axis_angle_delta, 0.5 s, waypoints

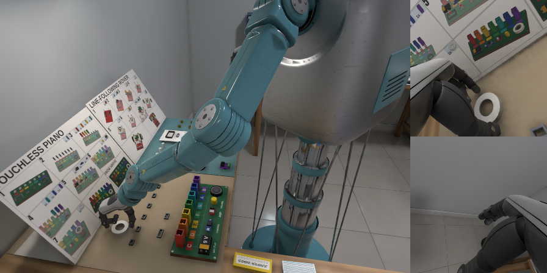R 543 -165 255, 0 0 -100, 100 0 0, 96, tips 15 -12 123, 21 106 124, 4 106 125. L 220 653 22, 0 0 -100, -63 -78 0, 40, tips 15 -9 124, 15 -84 125, 6 -44 74. Base. Camera -376 774 668, 67 -52 -53, -62 -78 -2

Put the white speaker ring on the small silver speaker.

right position: 0.0 0.0 0.0
left position: 0.0 0.0 -0.8; rotation: 0.96 -0.01 0.27 0.1; gripper: 3.6; thumb: 0.0 -0.4 0.0; index: 0.1 0.4 0.0; middle: 0.0 0.0 0.0
base: 0.0 0.0 0.0
